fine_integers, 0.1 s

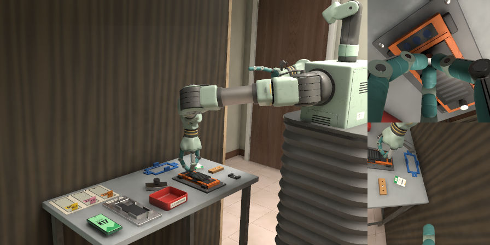R 470 -61 390, 41 85 -33, 91 -39 13, 142, tips 0 -82 147, 71 41 147, -71 41 147. L 525 288 48, 0 0 -100, 7 -100 0, 6, tips 0 12 145, 9 -5 144, -9 -5 145. Camera -660 1285 648, 75 -61 -25, -63 -78 1
46985,-6082,39013,-17652,-12942,-13772,14210,0,-8180,14669,7069,4080,14674,-7068,4079,14675,52473,28823,4790,31373,1165,-61,574,0,1197,14476,909,-455,14424,-930,-483,14456

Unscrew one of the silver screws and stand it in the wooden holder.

46956,-6091,39034,-17638,-12951,-13793,14210,0,-8180,14669,7068,4079,14675,-7068,4079,14675,52488,28839,5000,31201,-3488,-86,2231,0,1806,14677,1609,-955,14624,-1761,-1063,14699
